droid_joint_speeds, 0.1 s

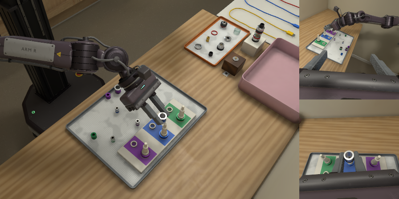R joints 46 26 -49 72 -19 -47 -114, 750 -155 118, 78 1 -63, 1 -100 0, 23. L joints 71 64 -59 90 -65 45 -124, 536 185 316, 7 -89 -45, -96 -18 21, 110. Torso joints 812. Camera 952 -529 790, -32 49 -81, 81 59 4

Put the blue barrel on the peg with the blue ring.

[0.10, -0.10, -0.02, -0.21, -0.02, 0.07, -0.04, 0.82, 0.00, 0.00, 0.00, 0.00, 0.00, 0.00, 0.00, 0.00, 0.000]
